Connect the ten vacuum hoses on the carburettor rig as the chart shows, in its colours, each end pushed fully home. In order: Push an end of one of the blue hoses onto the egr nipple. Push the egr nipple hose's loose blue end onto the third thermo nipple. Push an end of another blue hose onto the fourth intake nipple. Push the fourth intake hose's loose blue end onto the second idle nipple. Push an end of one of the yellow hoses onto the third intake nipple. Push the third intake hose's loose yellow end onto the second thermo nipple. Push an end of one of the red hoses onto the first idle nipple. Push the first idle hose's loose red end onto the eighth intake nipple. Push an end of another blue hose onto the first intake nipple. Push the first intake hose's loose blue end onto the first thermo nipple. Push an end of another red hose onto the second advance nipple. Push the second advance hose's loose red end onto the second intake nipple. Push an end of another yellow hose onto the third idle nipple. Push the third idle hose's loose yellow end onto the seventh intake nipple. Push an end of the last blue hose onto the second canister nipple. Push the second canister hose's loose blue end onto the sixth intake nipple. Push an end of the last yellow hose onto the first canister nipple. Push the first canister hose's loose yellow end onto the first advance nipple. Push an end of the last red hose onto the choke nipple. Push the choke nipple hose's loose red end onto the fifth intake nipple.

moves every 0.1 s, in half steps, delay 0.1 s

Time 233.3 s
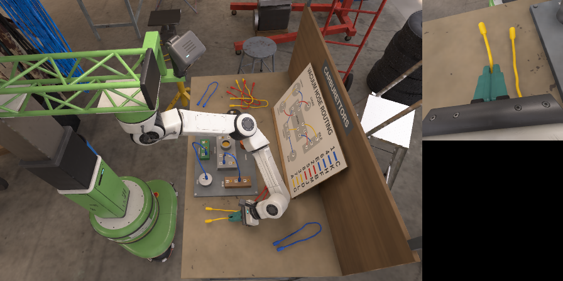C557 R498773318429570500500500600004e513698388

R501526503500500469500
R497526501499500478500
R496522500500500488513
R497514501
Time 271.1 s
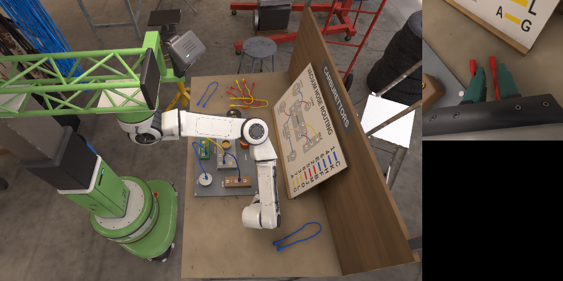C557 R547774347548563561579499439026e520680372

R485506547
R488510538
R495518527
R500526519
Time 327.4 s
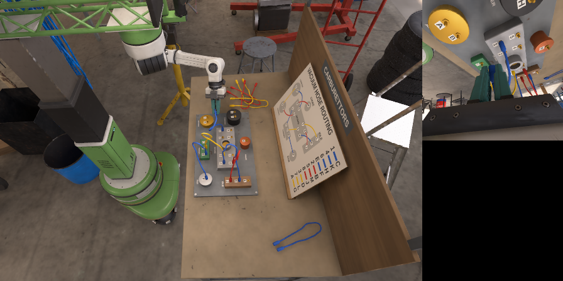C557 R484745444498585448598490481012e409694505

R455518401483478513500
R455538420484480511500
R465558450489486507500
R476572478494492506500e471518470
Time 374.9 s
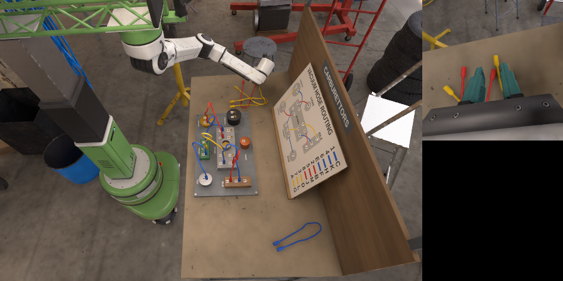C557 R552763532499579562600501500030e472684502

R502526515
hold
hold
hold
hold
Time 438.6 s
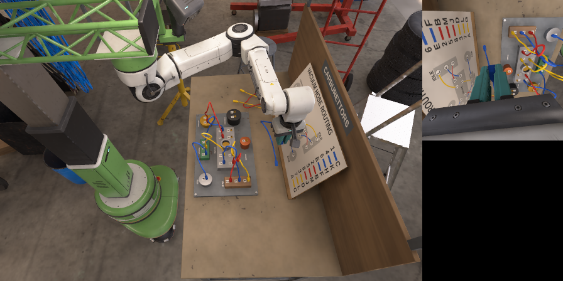C557 R547691368498600507402499482012e513636440

B500555500
B500552500
B499547500
B499541500
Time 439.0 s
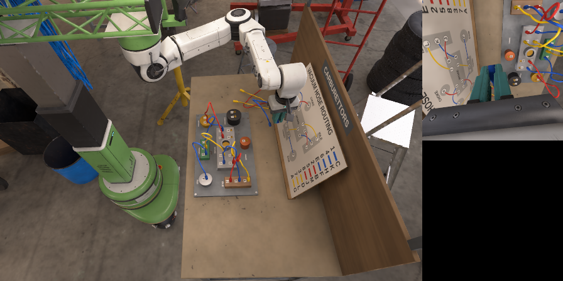C557 R547691395498600506402499482012e513636469

B500535500
B500527500
B500517500
B500507500
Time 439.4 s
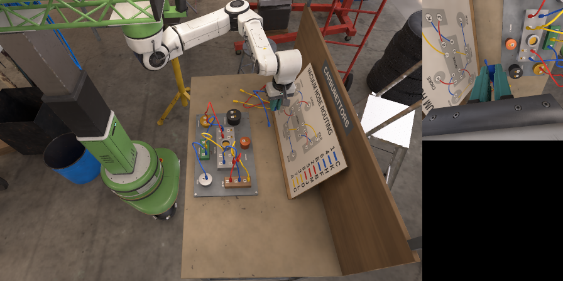C557 R547691406498600506402499482012e513636480

hold
hold
hold
hold
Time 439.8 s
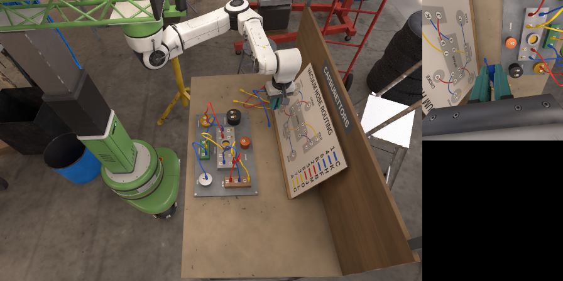C557 R546691407498600507402499482012e513636482

hold
hold
hold
hold
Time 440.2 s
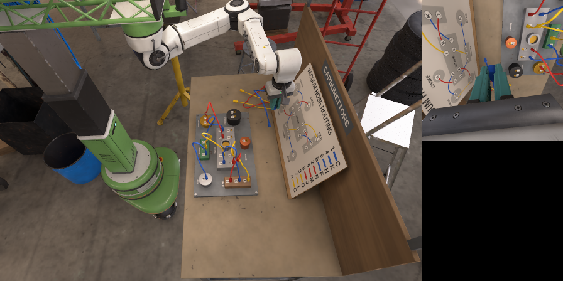C557 R547691407498600507402499482012e513636482

hold
hold
R493524522504500500500
R489548545509500501500
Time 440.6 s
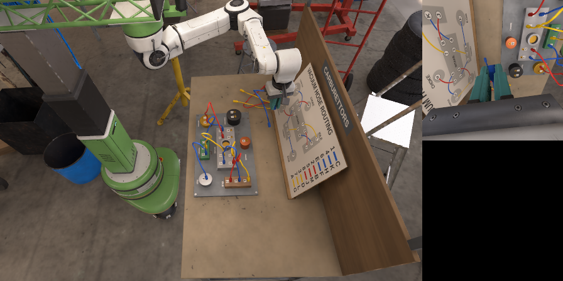C557 R546691407498600507402500482012e513636482

R487560555511500502500
R486560553511500502500
R483564553512498503500
R481564557516494505500
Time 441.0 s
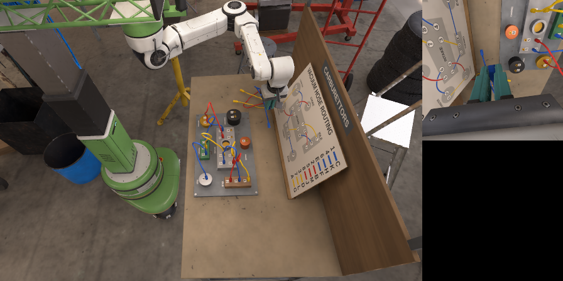C557 R544704418497599514402499482012e510641487

R479562553518490504500
R476558546520490505500
R475552541522486509500
R475546536524484510500e513490480
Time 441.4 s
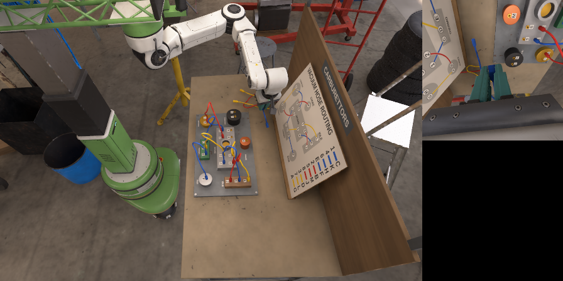C557 R539717429491596527403498475012e508645490

R473540528525480509500e517482473
R472534523525478509500e519494465
R469534519526478511500e521500463
R470534521526478511500e519496458
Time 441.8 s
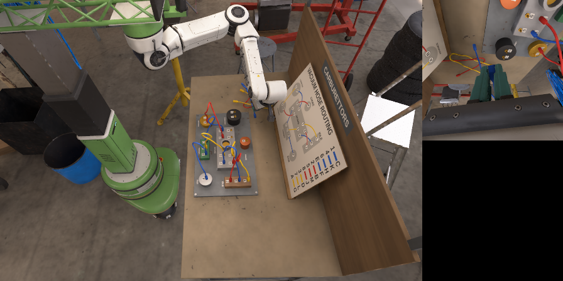C557 R533726435479588542408497460012e511644485

R469534523526478511500e518506464
R468532525525478513500
R466536528525480516500
R467532531524482515500e509516475
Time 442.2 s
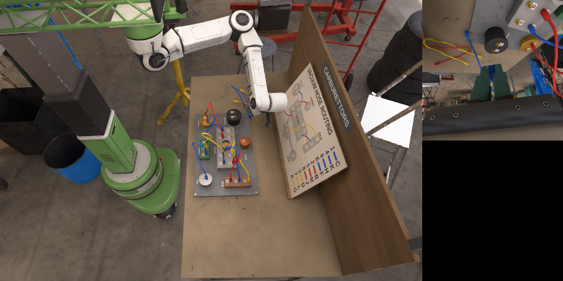C557 R527734440464577553416498446012e515646478

R462536535524484515500e511512467
R462536538524486515500e507518474
R463538536521486515500
R466536535517488515500
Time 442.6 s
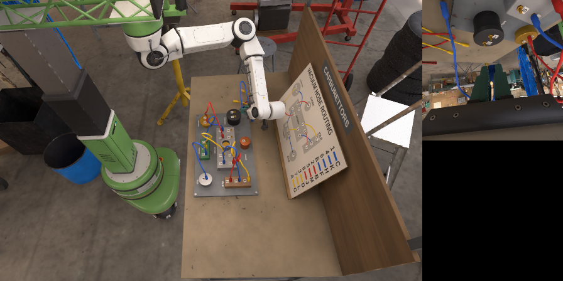C557 R519741448449562560423499436012e517650472

R469538530516490512500
R474538526513492510500
R480536521511494509500
R485532517507496507500
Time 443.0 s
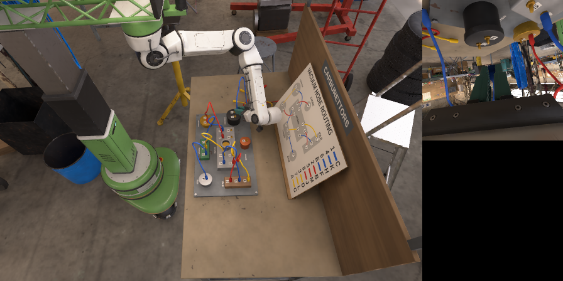C557 R513749454440551562428500430012e516659470

R492528509505498503500
R495524504
R499518502
R500512500500500500500
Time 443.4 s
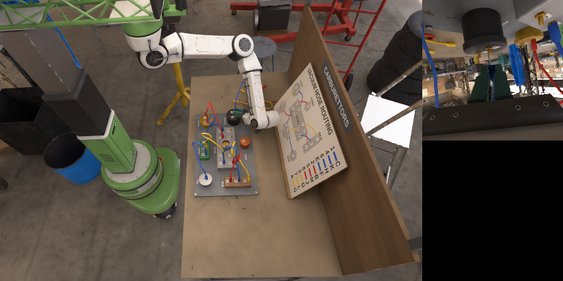C557 R511755456438547562429500429012e515665468

R500506500
hold
R500500500
hold
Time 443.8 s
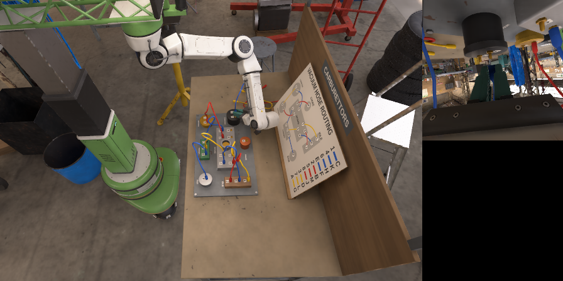C557 R511757456438547562429500429012e515666468

hold
R500506500500498500500
R498512499
R498514499
R501514498
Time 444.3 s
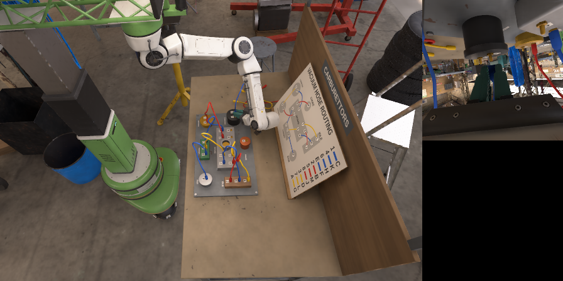C557 R511758456437547562430500429012e515667467

R500512500
R500510500
hold
hold
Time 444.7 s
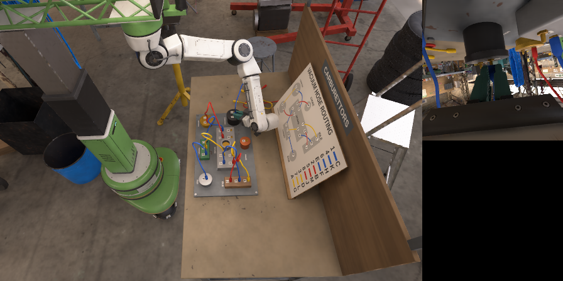C557 R511760456437546562430500429012e514669466

hold
R500506500
R500510500
R500514500
R500520500
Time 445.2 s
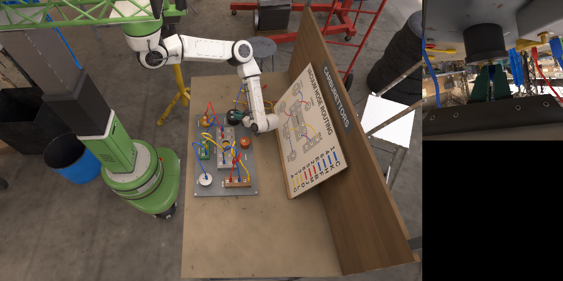C557 R511761456437546562430500429012e514670465

R500524500
R500526500
R500522500
R500520500
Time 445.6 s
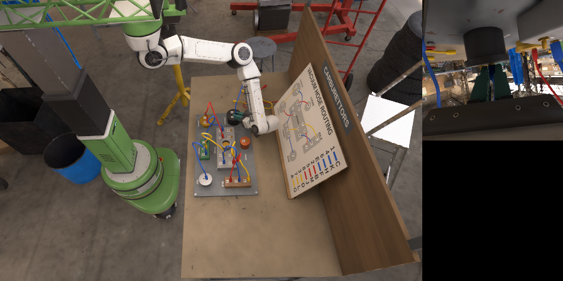C557 R512762456436544563430500429012e514672464

R500510500
R500500500
R500498500
hold
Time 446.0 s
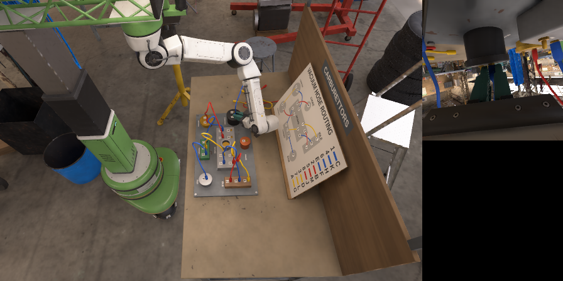C557 R511762456436545562430500429012e514671465

R500498500
hold
hold
R500498500500500500514
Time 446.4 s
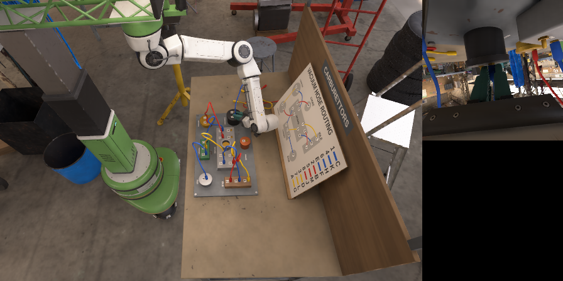C557 R511762456437547562430500429012e514670465

hold
hold
hold
hold
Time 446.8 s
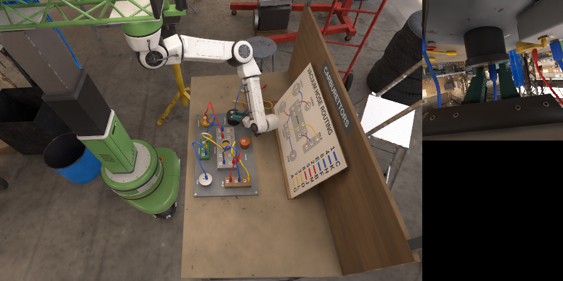C557 R512762456437547562430500429026e514670465

hold
R504490493
R515476483
R527456479500500500504
R534440479498498499500
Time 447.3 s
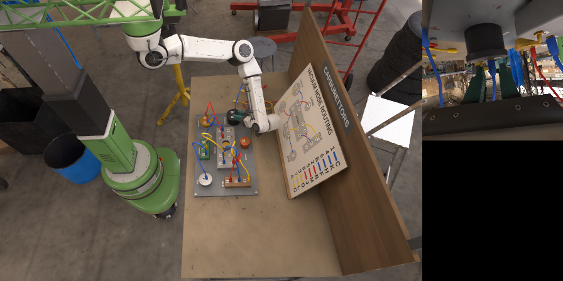C557 R514758454437547562430500429026e515669465

R535430489494496491500e509448524
R534428502487492483500
R537440521480488478500
R544460532477486476500
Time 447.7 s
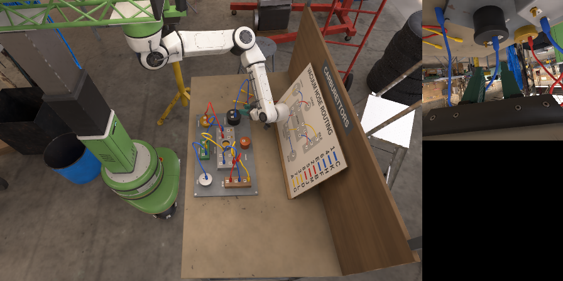C557 R521744453439556556433501426030e517658469

R551482539478486475500
R555496541478484475500
R555510541477484476500
R553524540476484478500
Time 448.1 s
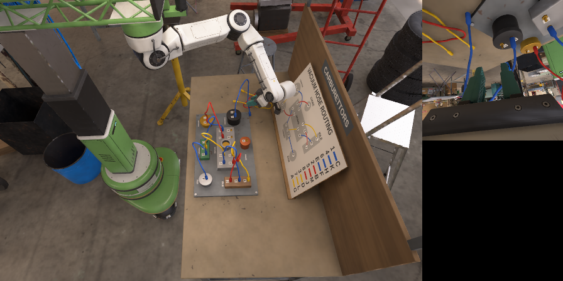C557 R532741461446575539442499419030e512648483

R545542533476484478500
R537556523476484478500
R525568516478484479500
R513576513480486483500
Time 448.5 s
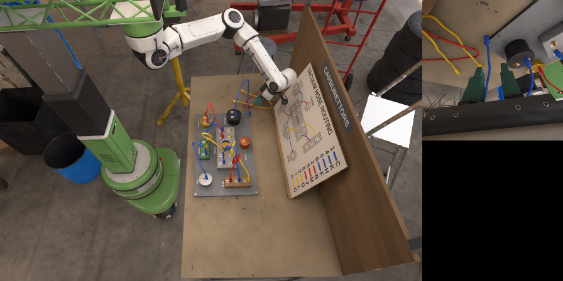C557 R541750467455587518451493413030e506652493

R499572509486490489500
R489562507
R486542503
R492518502
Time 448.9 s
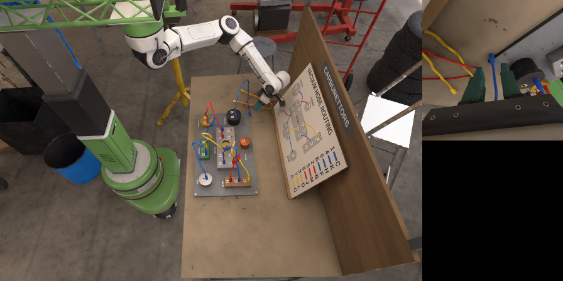C557 R541765469460591508456489411030e502661496

R497504501
hold
hold
R489522503498500499494
R480544506
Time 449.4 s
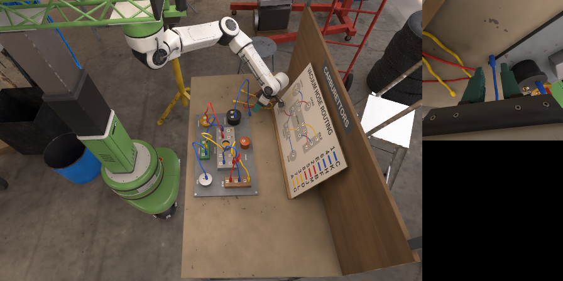C557 R540766469460591509456489411030e501663496

R477552507
R479546503
R483538504
R489528503501500498500
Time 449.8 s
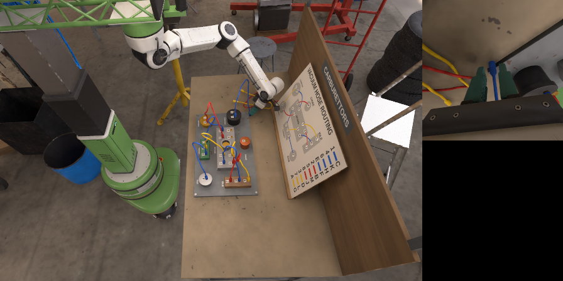C557 R536776470460592508456488411024e499668496

R494514501
hold
hold
R500498500500500500476
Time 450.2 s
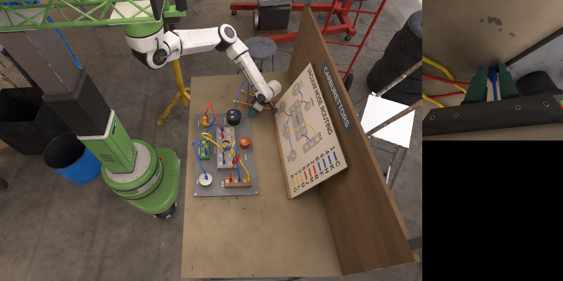C557 R535780470461592508456489411024e499671496

hold
hold
hold
hold
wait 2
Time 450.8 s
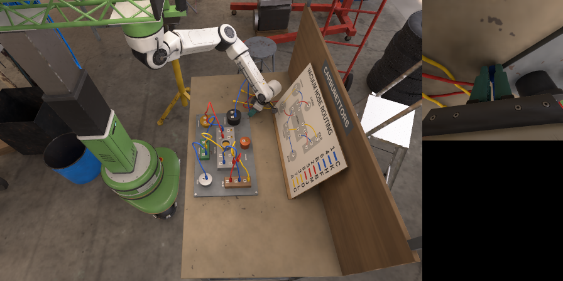C557 R535780470461592508456489411012e499671496

hold
R498496499
R498476499
R499452497
R499434483499494502500
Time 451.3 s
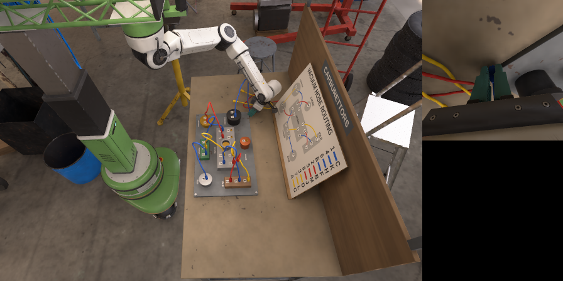C557 R534778470461592508455489411012e499669497

R499430464501486503500e503466511
R498434442503478507500
R493442428505472510500
R484452419505468510500
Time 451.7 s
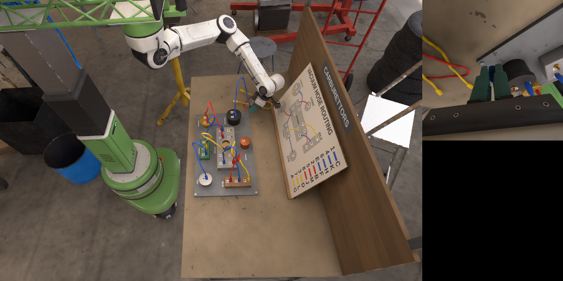C557 R534764463459591505464489407012e499661499

R474458418507468511500
R462466417507468511500
R455474418507468511500
R444482423507468511500
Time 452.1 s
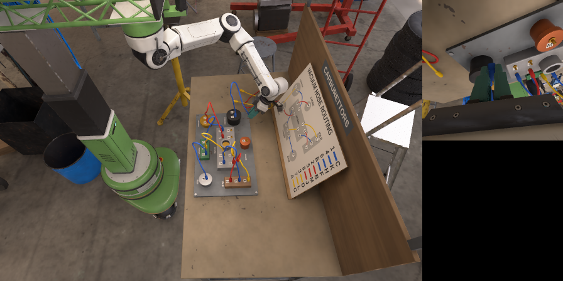C557 R529755446451587500487492401012e503658495

R438488429509470512500
R430496438507474511500
R426504449506480509500
R435520464504488505500
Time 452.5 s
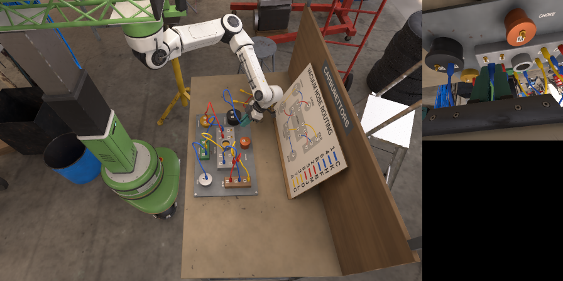C557 R516752431445583494509498400012e505658493

R452534475
R473542486e494536494
R489540495
R498526499
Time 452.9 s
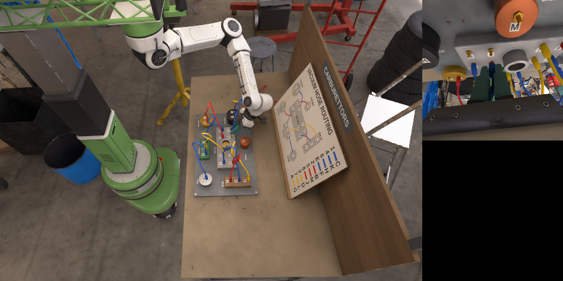C557 R506759425444582492514500401012e504663493

hold
hold
hold
R501498503503498488500
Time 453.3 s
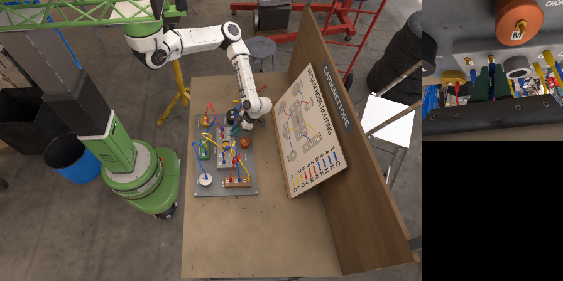C557 R506762425444582492514500401012e504666492

R501496503503498476500
R501494503504500472500
R502496501504500472500
hold
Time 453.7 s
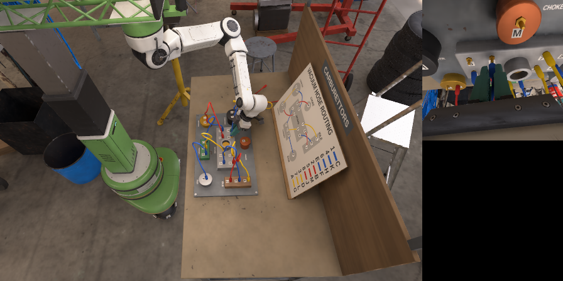C557 R506762426456589494515500401012e503661495

R500502500
R501508498501500498500
R498512499
R498512499500500500500
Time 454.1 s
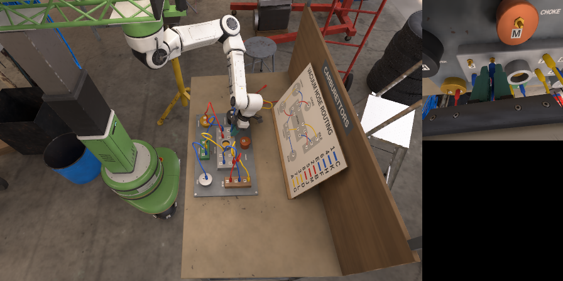C557 R506762425463593494515500401012e502660496

R500510500
hold
hold
hold
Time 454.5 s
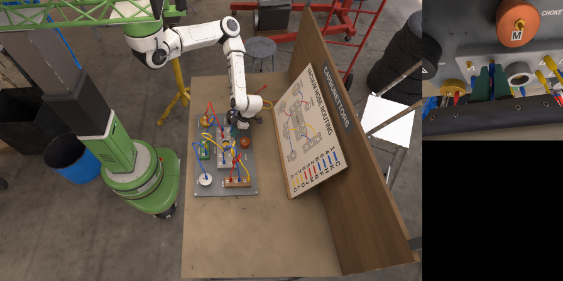C557 R506764425462592494515500401012e502661495

R500510500
R500516500
R500520500
R500524500
R499528502
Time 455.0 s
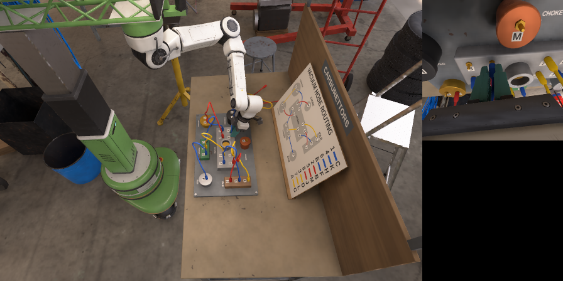C557 R506764425462592494515500401012e503662495

R499532502
R499532502
R499526502
R499510502
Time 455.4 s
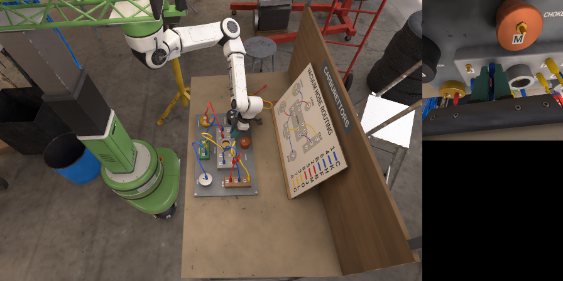C557 R506765425461592494515500401012e503663495

R499498502
R500496500
hold
hold
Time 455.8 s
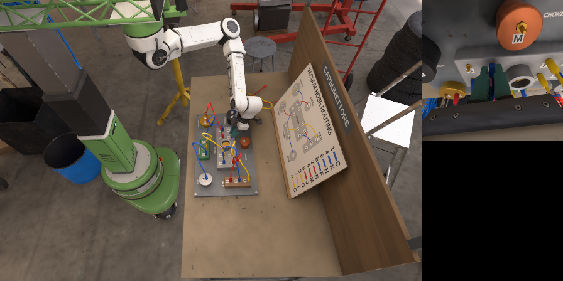C557 R506765425463593494515500401012e502663495

R500500500
hold
hold
hold
hold
R500500500500500500514
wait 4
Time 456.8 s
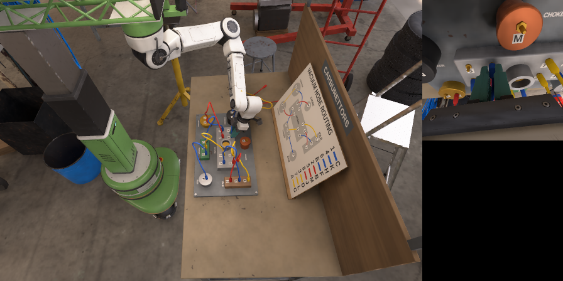C557 R506765425462593494515500401013e502663495

hold
hold
hold
R506494501
R521486501
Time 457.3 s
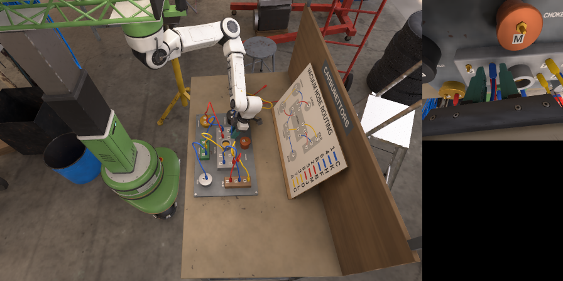C557 R506765425462593494515500401026e502663495

R537478502500498500500
R545472500501494498500
R539476501e502494501
R522486499499498497500e485524512
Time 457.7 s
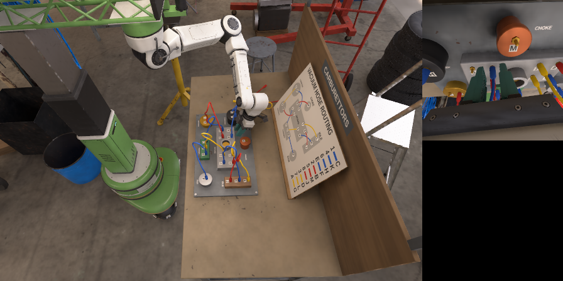C557 R514761426464593494517500402026e504660494

Re468554520
Re465562518
Re464566513
Re464566508
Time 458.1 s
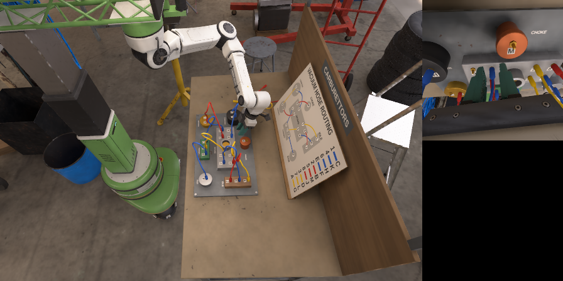C557 R515760425464593493518500402026e499668498

Re464564506
R516490501501496498504e477544500
R544474501503492495500e500510493
R563460504503488492500
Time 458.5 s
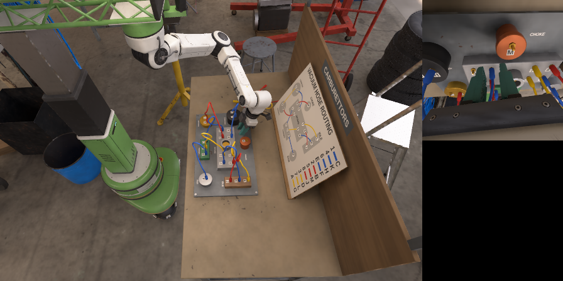C557 R518758426465593493520500402026e492680499

R568456507504484490500
R567456513505480489500
R564458519506476487500
R556464528507472488500
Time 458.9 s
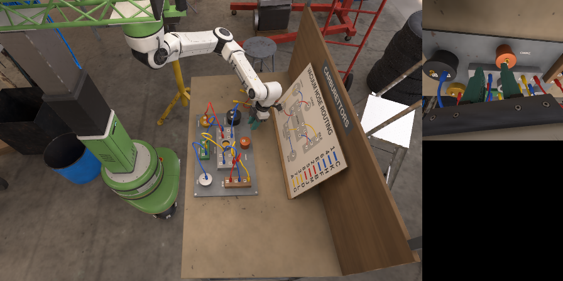C557 R532749428473596492532501405030e495675498

R549468535507468488500
R541474540508468486500
R532480546510468487500
R526486554512466489500
